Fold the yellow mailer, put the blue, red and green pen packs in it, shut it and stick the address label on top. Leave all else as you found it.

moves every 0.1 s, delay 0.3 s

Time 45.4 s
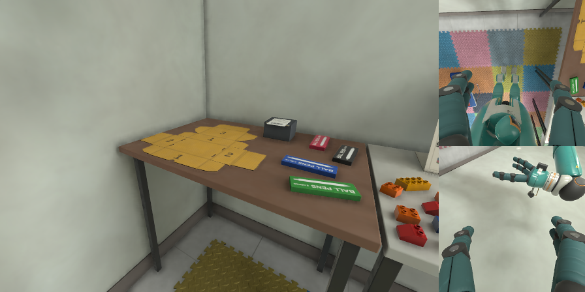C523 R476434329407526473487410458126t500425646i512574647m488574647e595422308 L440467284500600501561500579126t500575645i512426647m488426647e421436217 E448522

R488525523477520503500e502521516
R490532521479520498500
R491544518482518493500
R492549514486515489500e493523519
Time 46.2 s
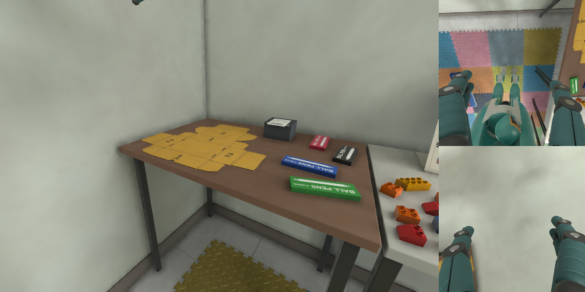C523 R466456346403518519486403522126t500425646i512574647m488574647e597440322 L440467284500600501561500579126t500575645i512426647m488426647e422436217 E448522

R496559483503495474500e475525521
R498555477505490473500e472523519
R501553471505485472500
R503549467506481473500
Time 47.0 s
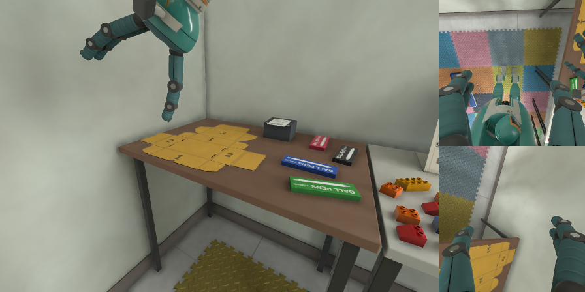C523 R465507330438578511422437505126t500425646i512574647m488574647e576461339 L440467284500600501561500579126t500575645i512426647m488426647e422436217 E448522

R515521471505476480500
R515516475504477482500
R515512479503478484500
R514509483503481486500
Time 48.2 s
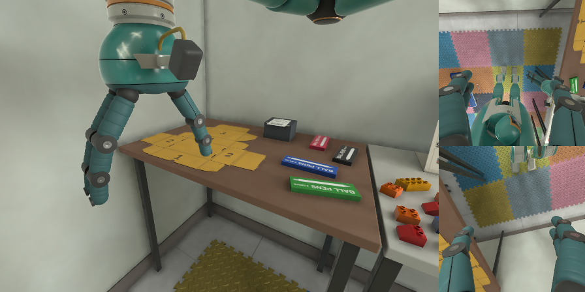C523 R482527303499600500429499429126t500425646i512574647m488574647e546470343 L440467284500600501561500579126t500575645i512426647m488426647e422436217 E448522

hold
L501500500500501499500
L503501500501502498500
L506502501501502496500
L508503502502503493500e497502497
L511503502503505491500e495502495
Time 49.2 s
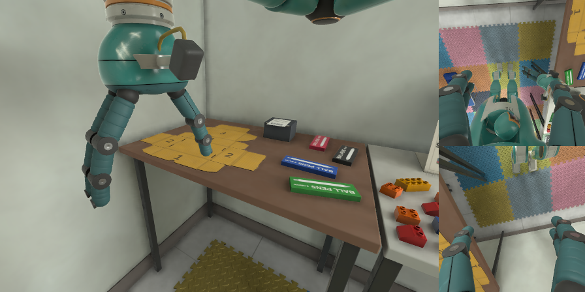C523 R482527303500600500430500429126t500425646i512574647m488574647e545470343 L444468285510599503565491575126t500575645i512426647m488426647e420438216 E448522

L523496502508507480500e490509492
L524490502509507478500e490509490
L524487501509506477500e489510489
L523482501510504475500e488512488
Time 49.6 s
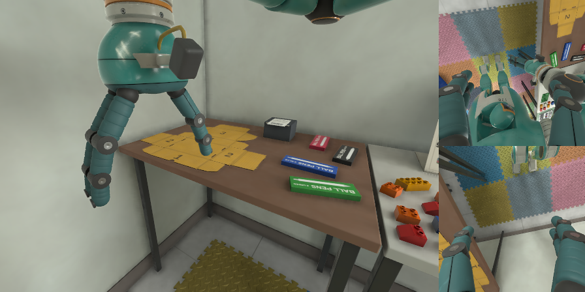C523 R482527303500600500430500429126t500425646i512574647m488574647e545470343 L453468286533594510568469567126t500575645i512426647m488426647e416440213 E448522

L521476502512503473500e488512486
L518471502512501472500e488513485
L512467502512498471500e487514484
L506463503512496470500e487515482
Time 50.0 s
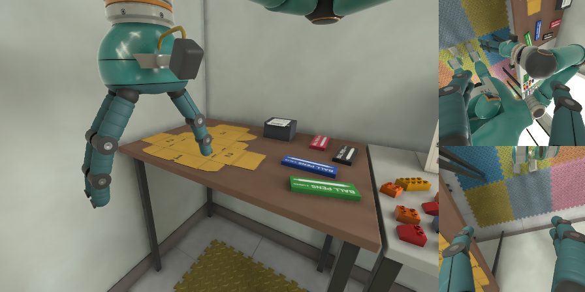C523 R482527303500600500430500429126t500425646i512574647m488574647e545470343 L464462287563575518557439554126t500575645i512426647m488426647e412444209 E448522

L498459504512493470500e488515481
L490458505510490469500e489515480
L480460507509487469500e489516479
L470463509507484470500e490516479
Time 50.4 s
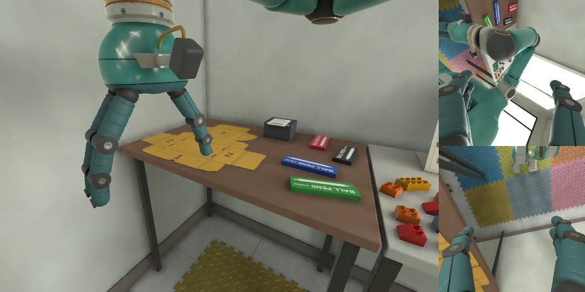C523 R482526303500600500430500429126t500425646i512574647m488574647e545470343 L471446289588538530524412541126t500575645i512426647m488426647e407450202 E448522

L460469511504482470500e490516478
L452476512501480471500e492515477
L446488513497477473500e493515477
L444496514493475476500e494512477
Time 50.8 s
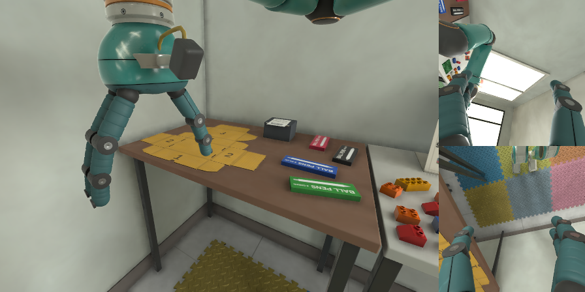C523 R482527303500600500430500429126t500425646i512574647m488574647e545470343 L462428292587492549476407527126t500575645i512426647m488426647e402456193 E448522

L447510518489475481500e496509482
L457518519487476487500e498504488
L470522519485477494500e499498494
L479528518482479499500e500496499
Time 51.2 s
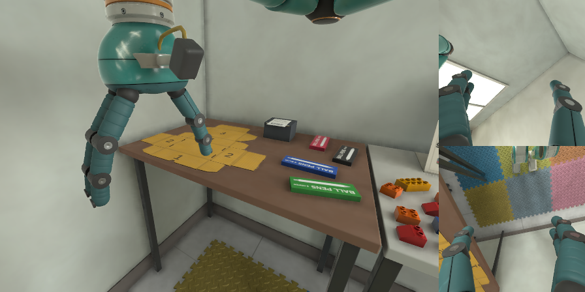C523 R482527303500600500430500429126t500425646i512574647m488574647e545470343 L439421298556465575434426514126t500575645i512426647m488426647e399462183 E448522

L486531515481482503500
L492535510479485506500e502491503
L494541505477486507500e501491503
L496543498475488508500e501490503
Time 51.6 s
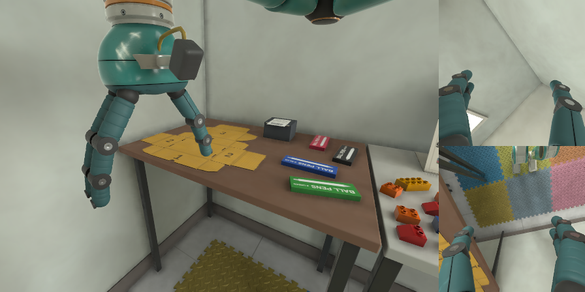C523 R482527303500600500430500429126t500425646i512574647m488574647e545470343 L423431307523479595423436504126t500575645i512426647m488426647e398462180 E448522

L498544492473491509500e502490503
L501544485472494511500e502490503
L502545479472496511500e502491503
L499547473471496508500e501493502
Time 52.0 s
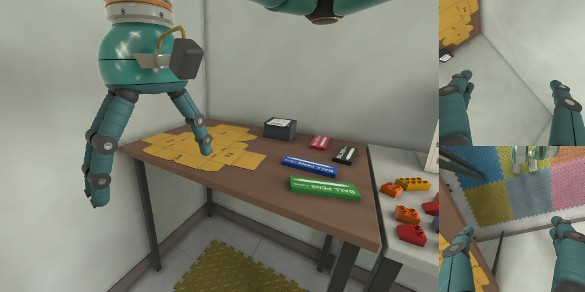C523 R482527303500600500430500429126t500425646i512574647m488574647e545470343 L420448309503513599428431511126t500575645i512426647m488426647e399458181 E448522

L495545466471494503500e501495499
L486550457471489496500e499501494
L476555448472479487500e497507486
L469556443475470480500e496513481
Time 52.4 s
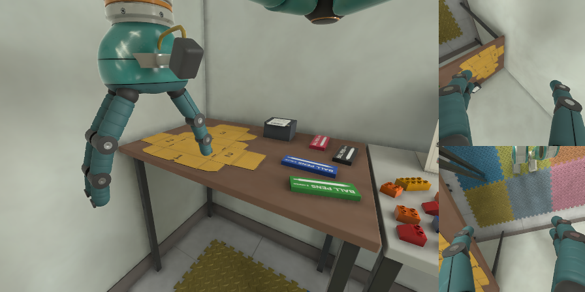C523 R482526303500600500430500429126t500425646i512574647m488574647e545470343 L420469300491551585437431535126t500575645i512426647m488426647e400455182 E448522

L469549445480466478500e496515479
L474543451484466480500e497515480
L479536456487468484500e498513482
L483530459488470486500e499511483
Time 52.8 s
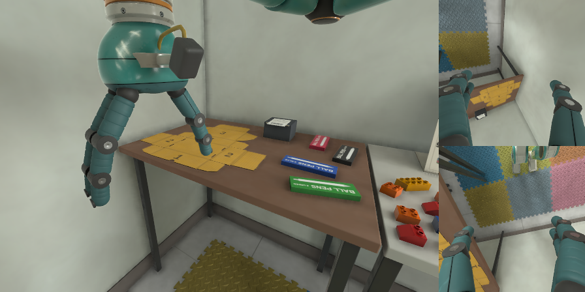C523 R482526303500600500430500429126t500425646i512574647m488574647e545470343 L411492278484582554416459537126t500575645i512426647m488426647e399458176 E448522

L486528461489472488500e500510484
L489523464490475490500e500509485
L492520467490477492500e501507487
L494518470491480493500e501507489
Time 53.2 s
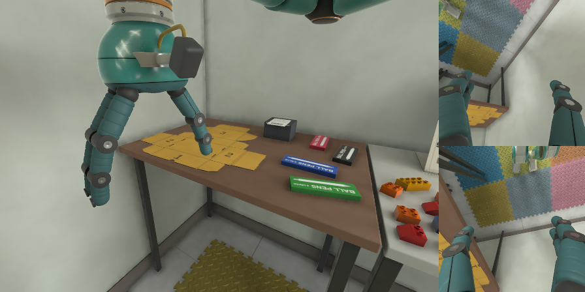C523 R482526303500600500430500429126t500425646i512574647m488574647e545470343 L401509257488595529401489497126t500575645i512426647m488426647e397464167 E448522

L495513474492483494500e501505489
L497513477493485495500e500505492
L498510481494487496500e501504493
L498507485495490497500e501503494
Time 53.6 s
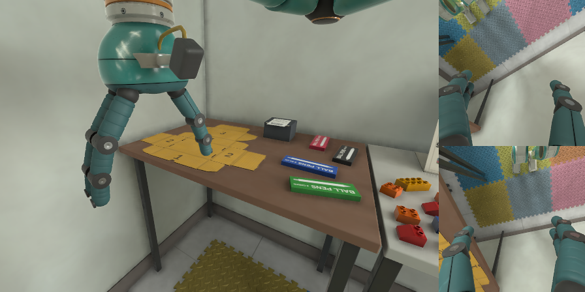C523 R482526303500600500430500429126t500425646i512574647m488574647e545470343 L398519242494599512407499463126t500575645i512426647m488426647e398467161 E448522

L499504489496493498500
L500505493497496499500
L500501497
L500500499
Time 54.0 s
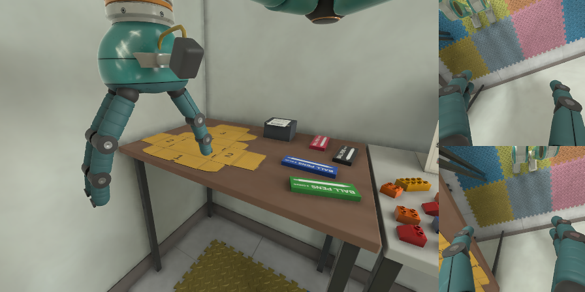C523 R482526303500600500430500429126t500425646i512574647m488574647e545470343 L397523233499600502416500446126t500575645i512426647m488426647e398469157 E448522

hold
hold
B501500498
B504501492
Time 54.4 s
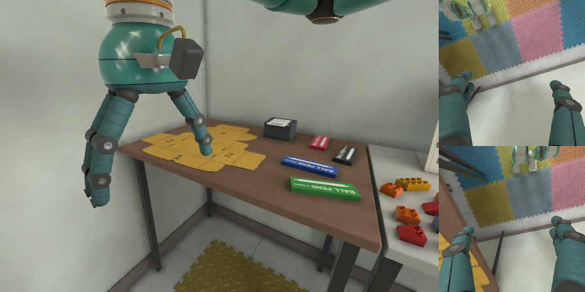C523 R482527303500600500430500429126t500425646i512574647m488574647e545470343 L397524231500600500418500443126t500575645i512426647m488426647e398469157 E448522

B508501484
B513501475
B518502466
B522502458
B525502451
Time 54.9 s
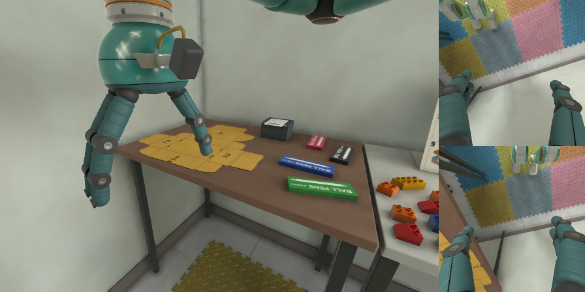C522 R482526303500600500430500429126t500425646i512574647m488574647e545470343 L397524231500600500418500443126t500575645i512426647m488426647e398469157 E448522

B529502444
B532503438
B535503433
B537503428
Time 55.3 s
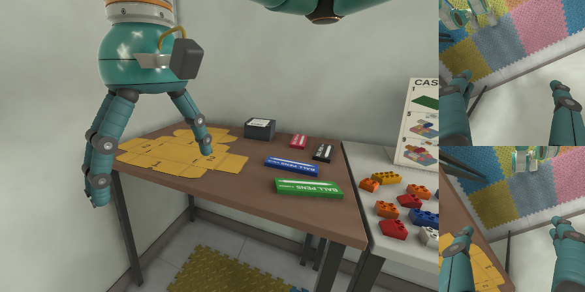C522 R482526303500600500430500429126t500425646i512574647m488574647e545470343 L397524231500600500418500443126t500575645i512426647m488426647e398469157 E448522

B539502424
B541502421
B542502419
B542502418
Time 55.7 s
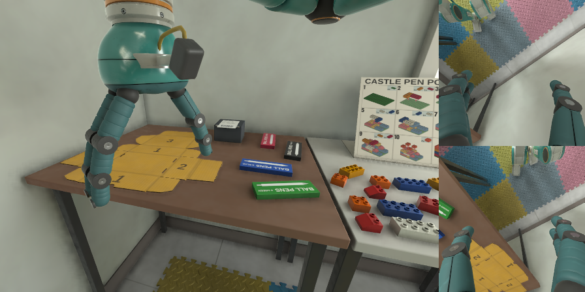C522 R482526303500600500430500429126t500425646i512574647m488574647e545470343 L397524231500600500418500443126t500575645i512426647m488426647e398469157 E448522

B542503418
B542503419
B541502421
B540502424
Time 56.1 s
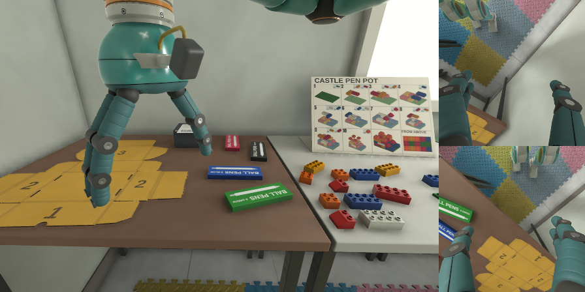C523 R482527303500600500430500429126t500425646i512574647m488574647e545470343 L397524231500600500418500443126t500575645i512426647m488426647e398469157 E448522

B538503427
B535503431
B532502436
B529502443
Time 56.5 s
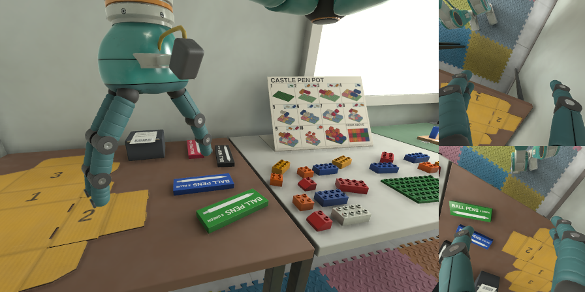C523 R482527303500600500430500429126t500425646i512574647m488574647e545470343 L397524231500600500418500443126t500575645i512426647m488426647e398469157 E448522

B526502449
B523502456
B519502464
B514502473
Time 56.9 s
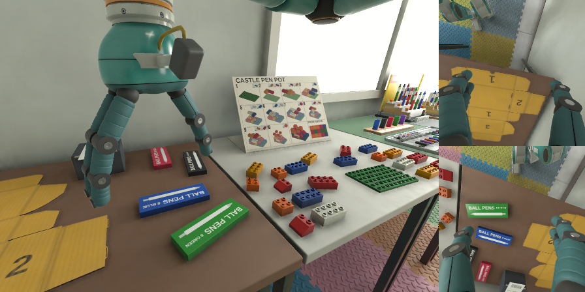C523 R482527303500600500430500429126t500425646i512574647m488574647e545470343 L397524231500600500418500443126t500575645i512426647m488426647e398469157 E448522

B510501481
B505501489
hold
hold
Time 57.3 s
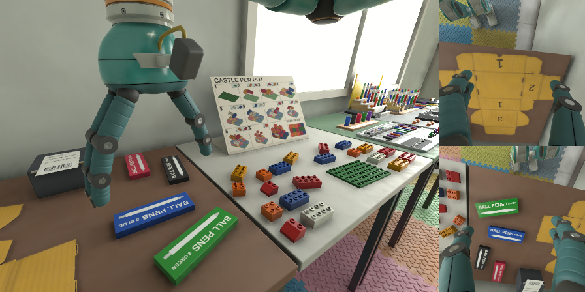C523 R482527303500600500430500429126t500425646i512574647m488574647e545470342 L397524231500600500418500443126t500575645i512426647m488426647e399469156 E448522

hold
hold
hold
E506501
